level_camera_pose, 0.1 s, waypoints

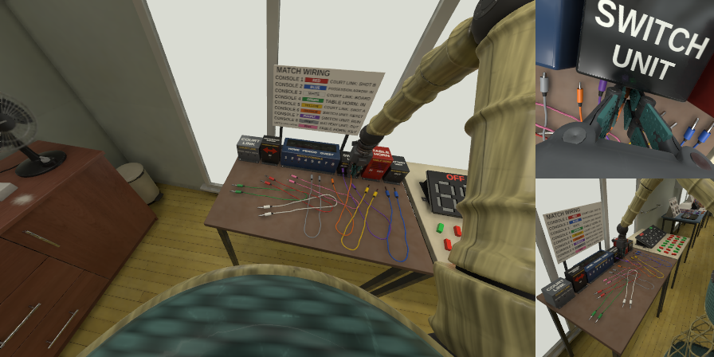R 420 642 626, 1 100 6, 98 0 -22, 10. Base. Camera 697, 0 74 67, 100 0 0
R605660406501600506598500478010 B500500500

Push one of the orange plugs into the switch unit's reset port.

R605660406501600506598500478000
